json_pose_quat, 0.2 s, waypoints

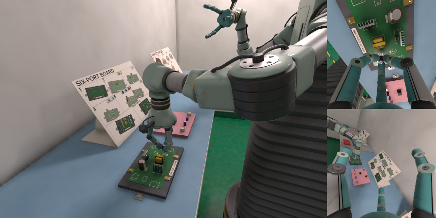R 445 -147 440, 43 90 -7, 90 -43 -6, 142, tips 0 -82 147, 71 41 147, -71 41 147. L 476 407 54, 0 0 -100, 93 38 0, 9, tips 0 12 146, 11 -7 146, -10 -6 146. Base. Camera 242 839 420, 42 -80 -42, -90 -44 -6
{"right": {"position": [0.445, -0.147, 0.440], "rotation": [0.381, -0.631, -0.371, -0.565], "gripper": 0.142, "thumb": [0.000, -0.082, 0.147], "index": [0.071, 0.041, 0.147], "middle": [-0.071, 0.041, 0.147]}, "left": {"position": [0.476, 0.407, 0.054], "rotation": [0.001, -0.558, -0.830, -0.001], "gripper": 0.009, "thumb": [0.000, 0.012, 0.146], "index": [0.011, -0.007, 0.146], "middle": [-0.010, -0.006, 0.146]}, "base": [0.000, 0.000, 0.000]}

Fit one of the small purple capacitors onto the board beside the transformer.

{"right": {"rotation": [0.381, -0.631, -0.371, -0.564]}, "left": {"position": [0.476, 0.406, 0.054], "gripper": 0.000, "thumb": [0.000, 0.008, 0.144], "index": [0.007, -0.005, 0.144], "middle": [-0.006, -0.004, 0.144]}}
